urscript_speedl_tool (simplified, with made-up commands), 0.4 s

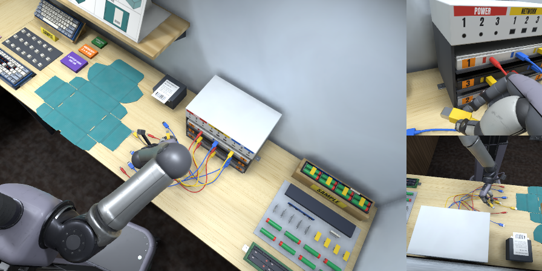R -86 1012 500, -9 71 70, 99 0 12, 4, tips 12 26 105, 14 46 106, 5 38 53, -8 36 47. Base. Camera 1130, 5 89 45, 100 -5 0

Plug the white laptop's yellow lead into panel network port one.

speedl(in_tool([0.013, 0.119, -0.089, -0.49, 0.00, 0.50]), a=5)
rq_move(255)
set_thumb([0.000, 0.000, 0.000])
set_index([0.000, 0.000, 0.000])
set_middle([0.000, 0.000, 0.000])
set_ring([0.000, 0.000, 0.000])
set_base([0.000, 0.000, 0.000])
